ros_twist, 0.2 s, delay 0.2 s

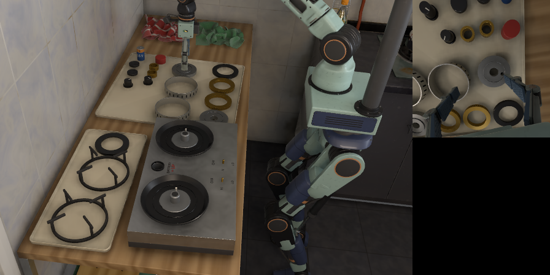R 579 -255 884, 0 1 -100, 12 -99 -1, 118. Base. Camera 302 1352 1785, 8 -78 -62, -99 -14 5

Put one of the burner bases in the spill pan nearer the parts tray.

twist: {linear: {x: 0.014, y: -0.047, z: -0.058}, angular: {x: 0.00, y: 0.00, z: -0.02}}
gripper: {position: 0.118}
cmd_vel: {linear: {x: 0.000, y: 0.000}, angular: {z: 0.00}}
